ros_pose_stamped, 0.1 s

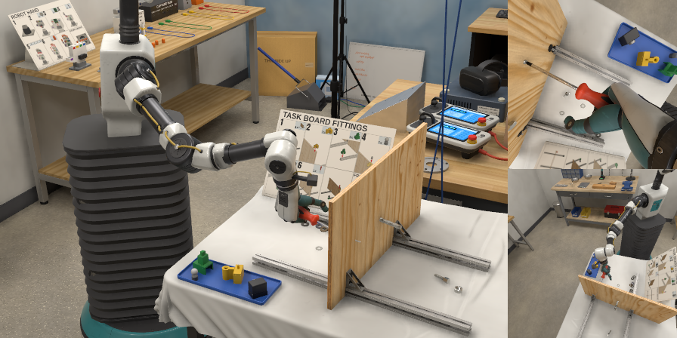R 488 -626 895, 65 47 -59, -48 -34 -81, 0, tips 53 16 119, 18 29 73, 5 33 67, -8 33 60, -24 37 52. Base. Camera 148 -2269 1853, 10 89 -44, 99 -13 -3
pose: {position: {x: 0.4879, y: -0.6260, z: 0.8954}, orientation: {x: -0.794, y: 0.407, z: -0.205, w: 0.403}}
gripper: {position: 0.0000}
thumb: {thumb_x: 0.0528, thumb_y: 0.0159, thumb_z: 0.1194}
index: {index_x: 0.0183, index_y: 0.0285, index_z: 0.0733}
middle: {middle_x: 0.0053, middle_y: 0.0331, middle_z: 0.0670}
ring: {ring_x: -0.0083, ring_y: 0.0326, ring_z: 0.0598}
little: {little_x: -0.0241, little_y: 0.0365, little_z: 0.0525}
base: {forward: 0.0000, left: 0.0000, turn_left: 0.000}

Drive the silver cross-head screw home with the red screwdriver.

pose: {position: {x: 0.4769, y: -0.6346, z: 0.8805}, orientation: {x: -0.877, y: 0.392, z: -0.139, w: 0.242}}
gripper: {position: 0.0009}
thumb: {thumb_x: 0.0530, thumb_y: 0.0161, thumb_z: 0.1194}
index: {index_x: 0.0182, index_y: 0.0277, index_z: 0.0729}
middle: {middle_x: 0.0058, middle_y: 0.0362, middle_z: 0.0648}
ring: {ring_x: -0.0078, ring_y: 0.0366, ring_z: 0.0543}
little: {little_x: -0.0226, little_y: 0.0378, little_z: 0.0531}
